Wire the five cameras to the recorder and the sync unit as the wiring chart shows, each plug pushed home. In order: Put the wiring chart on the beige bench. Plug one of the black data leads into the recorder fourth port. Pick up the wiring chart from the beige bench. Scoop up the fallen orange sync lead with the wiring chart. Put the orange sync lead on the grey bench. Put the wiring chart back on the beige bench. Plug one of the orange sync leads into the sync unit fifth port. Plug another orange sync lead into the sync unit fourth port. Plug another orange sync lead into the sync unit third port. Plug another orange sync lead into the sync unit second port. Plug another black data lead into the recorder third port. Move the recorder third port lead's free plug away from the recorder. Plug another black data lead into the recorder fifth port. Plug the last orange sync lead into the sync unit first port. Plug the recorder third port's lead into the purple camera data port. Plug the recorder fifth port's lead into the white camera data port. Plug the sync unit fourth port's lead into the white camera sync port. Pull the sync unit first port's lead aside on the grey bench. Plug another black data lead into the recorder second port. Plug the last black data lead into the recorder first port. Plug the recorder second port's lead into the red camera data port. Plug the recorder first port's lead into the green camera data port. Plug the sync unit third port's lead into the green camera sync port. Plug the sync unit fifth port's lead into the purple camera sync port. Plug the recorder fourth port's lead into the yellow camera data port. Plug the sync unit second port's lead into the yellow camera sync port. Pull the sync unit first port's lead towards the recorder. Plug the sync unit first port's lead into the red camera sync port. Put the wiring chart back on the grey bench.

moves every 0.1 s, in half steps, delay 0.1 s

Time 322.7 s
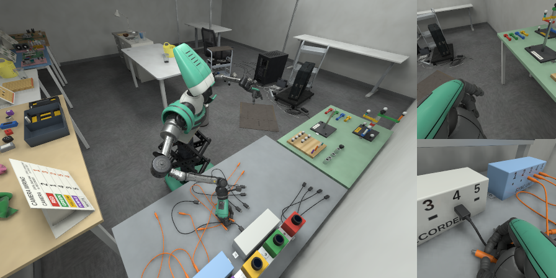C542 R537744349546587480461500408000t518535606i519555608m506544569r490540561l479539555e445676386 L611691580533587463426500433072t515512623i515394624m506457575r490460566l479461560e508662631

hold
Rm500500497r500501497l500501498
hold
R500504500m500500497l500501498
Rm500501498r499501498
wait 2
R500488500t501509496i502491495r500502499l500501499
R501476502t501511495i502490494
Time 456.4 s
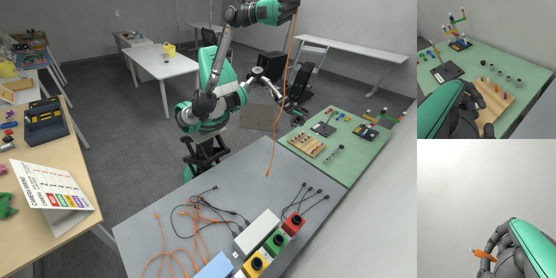C542 R571508413595469505505500400000t518535607i519555608m507545562r490543556l478542551e499603423 L665691489510587451402500479014t517473607i517432608m506457574r490460566l479461559e600637585

B518506501
B512503500
hold
R489496504500500500500
hold
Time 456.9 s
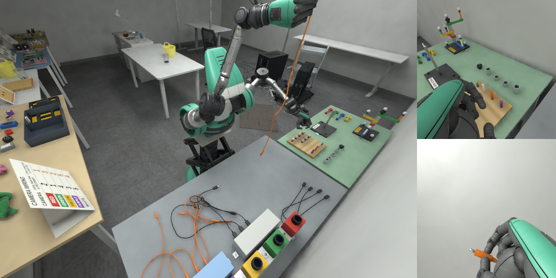C542 R578508408595469505506500400000t518535607i519555608m507545562r490543556l478542551e506603417 L672691484510587451402500479014t517473607i517432608m506457574r490460566l479461559e607637580

hold
hold
hold
hold
hold
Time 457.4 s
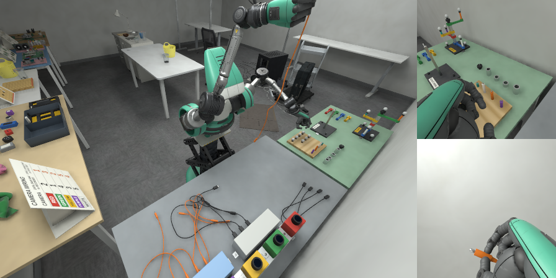C542 R578508408595469505506500400000t518535607i519555608m507545562r490543556l478542551e506603418 L671691484511587451402500479014t517473607i517432608m506457574r490460566l479461559e607637580

hold
hold
hold
hold
hold
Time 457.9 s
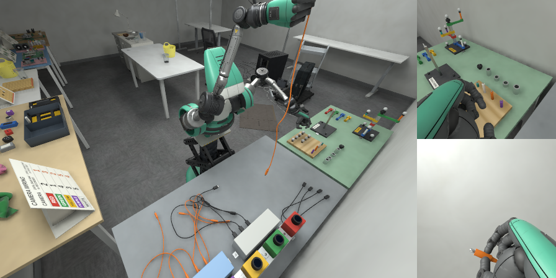C542 R577508408595469505506500400000t518535607i519555608m507545562r490543556l478542551e506603418 L671691484511587451402500479014t517473607i517432608m506457574r490460566l479461559e607637580

hold
hold
hold
hold
hold
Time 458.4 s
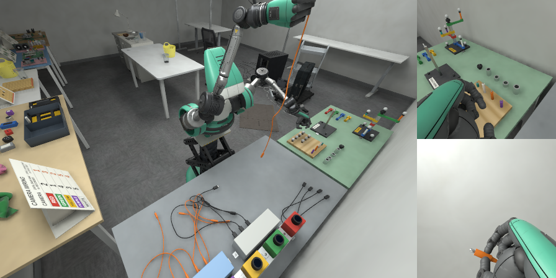C542 R577508408595469505506500400000t518535607i519555608m507545562r490543556l478542551e506603418 L671691484511587451402500479014t517473607i517432608m506457574r490460566l479461559e607637580

hold
R483502492500502500500
R466506482500504500500
R445510470500506503500t500505498
R432514464500508503500t500504498i501494496
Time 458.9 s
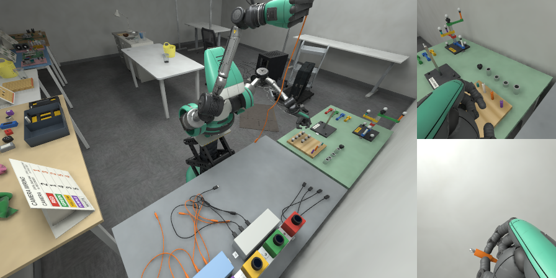C542 R574508407595469504504500400000t518535607i519555608m507545562r490543556l478542551e504604416 L671691485511587451402500479014t517473607i517432608m506457574r490460566l479461559e607637580

R415516456500510503500t500505498
R405520450500512503500t500506497i502493495
R397520444500512503500t500507497i502492495e444524455
R395522443500512503500t500508496i502491494e441524458
R394522445499512504500t500509496i501490494e442524464
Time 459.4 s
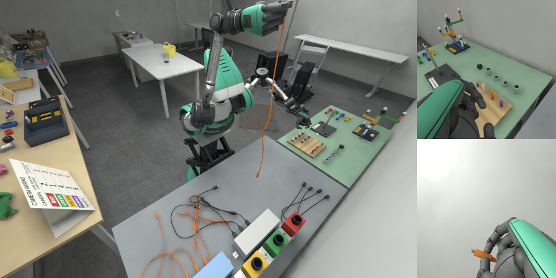C542 R553513395596471496495500400000t518535606i520555608m507545562r490543556l478542551e495609405 L671691484511587451402500479014t517473607i517432608m506457574r490460566l479461559e607637580

R396522446499512504500t501510496i501489493e444524468
R398522445500512503500
R396522446500512503500t501510495
R396522446502512504500
R396522446502514504500t501508496i501491494
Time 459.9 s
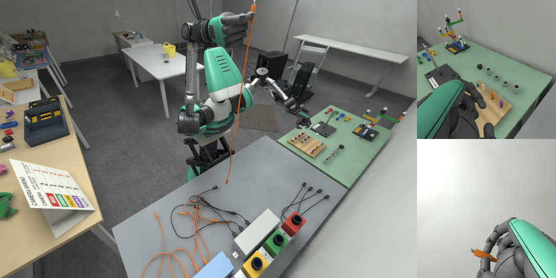C542 R527519381595473486485500401000t518535607i520554608m507545562r490543556l478542551e481616397 L671691484511587451402500479014t517473607i517432608m506457574r490460566l479461559e607637580

R397524444500514503500t501507497i501492495
R397526444500512503500t500504498i500495496e441526488
R397524444500512503500e440524492
R396524446502512504500
R397526447502514504500
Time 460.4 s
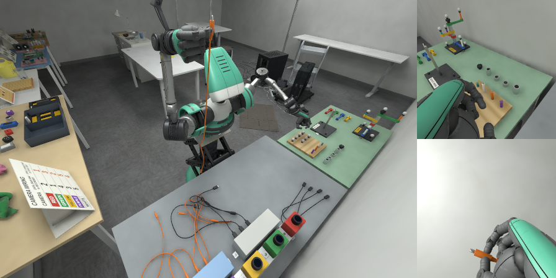C542 R501525367594476475474500403000t518534606i519555608m507545562r490543556l478542551e467622394 L671691484511587451402500479014t517473607i517432608m506457574r490460566l479461559e607637580

R397526447500514503500
R398528445500514503500
R397528444502512501500
R398530445503512502500
R398530445500514503500
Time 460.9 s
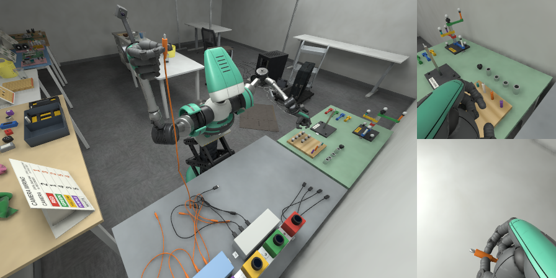C542 R475532353591478464464500407000t518534606i519555608m507545562r490543556l478542551e456627394 L671691484511587451402500479014t517473607i517432608m506457574r490460566l479461559e607637580

R400532447500514503500e456516509
R400534447502514501500
R399536448502512501500t501504499
R401542448502514504500
R405548450502514504500i501495497
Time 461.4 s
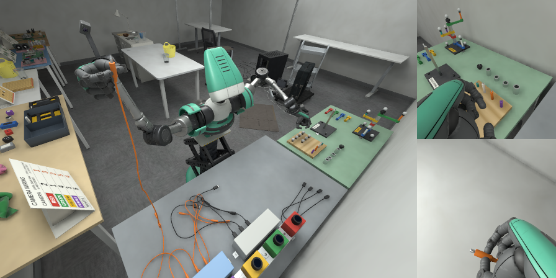C542 R450541339587481455454500411000t518534606i519555608m507545562r490543556l478542551e446631396 L671691484511587451402500479014t517473607i517432608m506457574r490460566l479461559e607637580

R411556452502514501500t500506498i501494497
R426570459t500507497i501493496
R446580469502506501500t500504498i501495497
R469576481
R486564492t500505498i501494496e459568511
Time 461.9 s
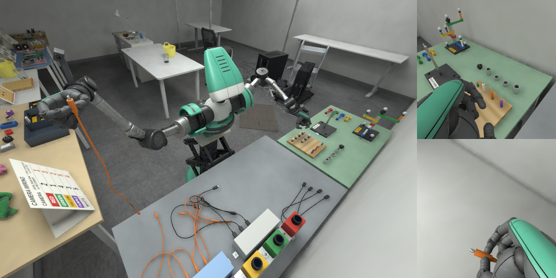C542 R429556327583482447446500416000t518535607i519555608m507545562r490543556l478542551e438640397 L671691484511587451402500479014t517473607i517432608m506457574r490460566l479461559e607637580

R496548499t501506498i502493496e469556511
R498536503t501507497i502492495
R502528501500498500500t501506498i502493496
R503520500t500504499i500495497
Rt500504498
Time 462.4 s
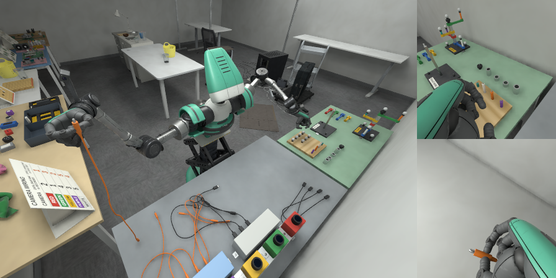C542 R427568327583483446445500416000t518534607i520555608m507545562r490543556l478542551e431653399 L671690484511587451402500479014t517473607i517432608m506457574r490460566l479461559e606637580

hold
hold
R499504502
R500510500
R500514500
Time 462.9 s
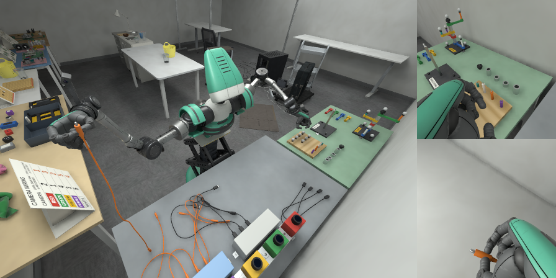C542 R427570327583483447446500416000t518534606i519555608m507545562r490543556l478542551e432655399 L671691484511587451402500479014t517473607i517432608m506457574r490460566l479461559e606637580

R500514500
R500512500
R502512501
R502514501
R500516500
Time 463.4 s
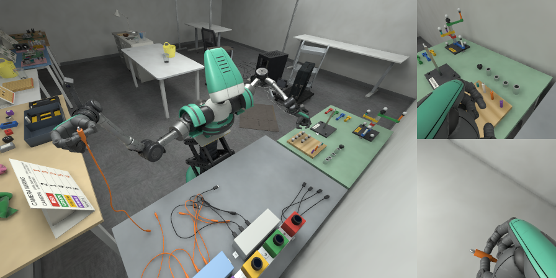C542 R427573327583483447446500416000t518534606i519555608m507545562r490543556l478542551e433658397 L671691484511587451402500479014t517473607i517432608m506457574r490460566l479461559e606637580

R500520500
R500522500
R500526500
R501530498
R502538494
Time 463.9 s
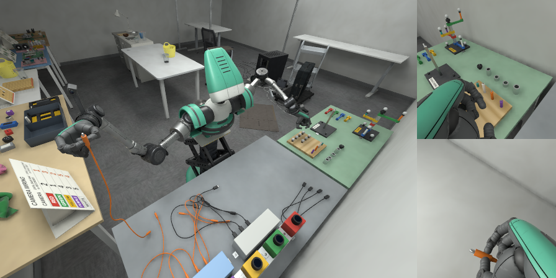C542 R427578327583483447446500416000t518534606i519555608m507545562r490543556l478542551e436662395 L671691484511587451402500479014t517473607i517432608m506457574r490460566l479461559e606637580

R505544486500502500500t501505498
R509558472500504500500
R513570457500506500500t501506498i501494496
R519584442502508501500t501505498i501495497
R525590434502508501500
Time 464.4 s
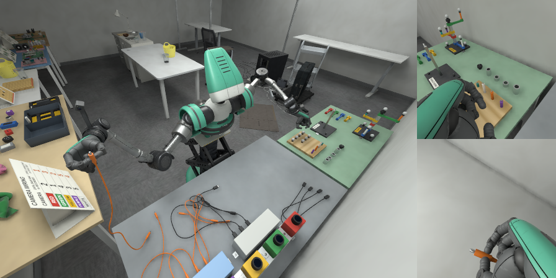C542 R429591321581482445444500417000t518534606i519555608m507545562r490543556l478542551e444672392 L671691485511587451402500479014t517473607i517432608m506457574r490460566l479461559e606637580

R531596433500508500500
R534598438500510500500i501494496
R541600449502510501500t500507497i501493495
R547602461504510505500i501492495
R553604477509508512500i501493496
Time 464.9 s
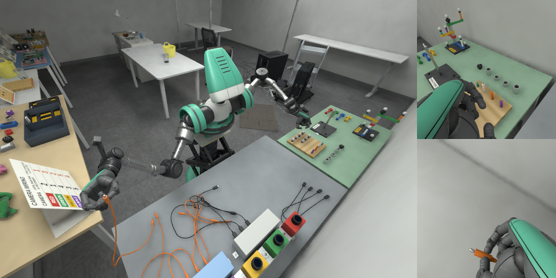C542 R436615306577483438437500422000t518534606i519555608m507545562r490543556l478542551e457688393 L671691484511587451402500479014t517473607i517432608m506457574r490460566l479461559e606637580

R556604492515508516500t500504498i501495497
R557600508518508519500t500505498
R558600519519508522500t501506498i502493496
R555600530520508523500t501507497
R553600535523508523500t501508497i502492495
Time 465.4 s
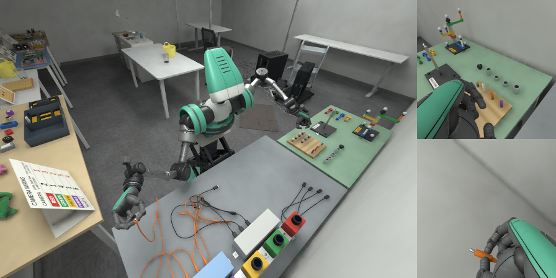C542 R450642304573501431431500427000t518534606i519555608m507545562r490543556l478542551e466705402 L671691484511587451402500479014t517473607i517432608m506457574r490460566l479461559e606637580

R550598543523508523500t501509496i501490494
R549598547521508521500t501510495i501489493
R547598551521508521500
R546596552524508521500i500490493
R544596551526508522500e500536580
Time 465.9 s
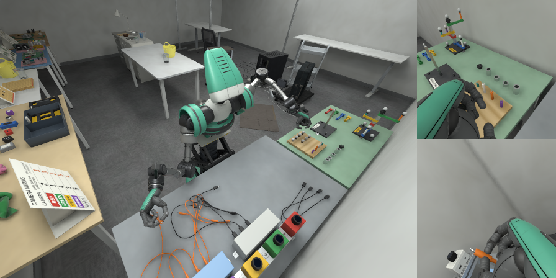C542 R462668315564527428426500433000t519535607i519554608m507545562r490543556l478542551e472720418 L671691484511587451402500479014t517473607i517432608m506457574r490460566l479461559e606637580

R544598551527508521500e463530585
R544598551527508521500e446524584
R545600549527506521500e443518572
R550598543529506522500e460510555
R555600537530508523500e474506538
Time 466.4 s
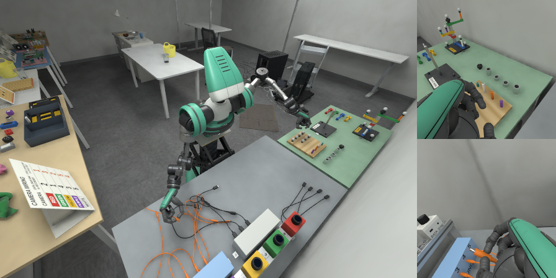C542 R472694328551553433421500439000t519535606i520554608m507545562r490543556l478542551e465727438 L671691485511587451402500479014t517473607i517432608m506457574r490460566l479461559e607637580

R561600526531508521500e498504516
R564598511533508523500e516502492
R571592486533508523500e533496463
R575584464531506521500
R570570448530504517500t501509496i501491494
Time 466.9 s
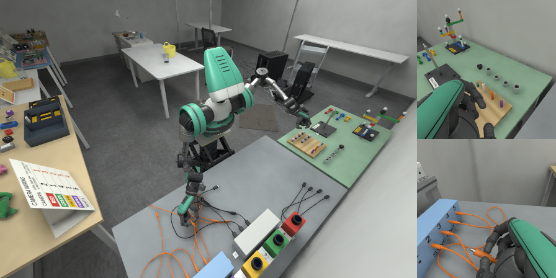C542 R487719333534578447416500445000t519535606i520554608m507545562r490543556l478542551e466728440 L671690485511587451402500479014t517473607i517432608m506457574r490460566l479461559e607637580

R562556442528502516500t501510495i501490493
R548542446522500514500
R537530458516500512500
R521514476508500506500
hold
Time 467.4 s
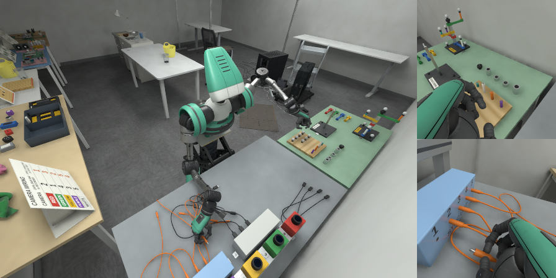C542 R500734321522591465415500447000t519535607i521554608m507545562r490543556l478542551e477722423 L671691484511587451402500479014t517473607i517432608m506457574r490460566l479461559e607637580

Rt501507497i500492495
R499500502t500504498i499495496
hold
R500500500i500495497
Rt501505498
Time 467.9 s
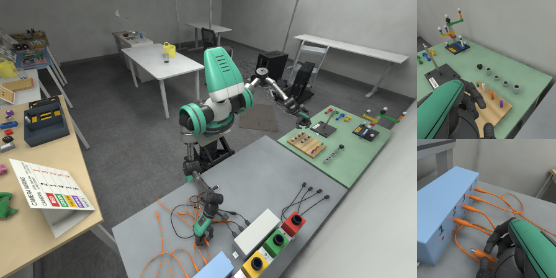C542 R501734320521592466415500447000t518534607i519555608m507545562r490543556l478542551e479722422 L671691484511587451402500479014t517473607i517432608m506457574r490460566l479461559e607637580

hold
hold
hold
hold
hold
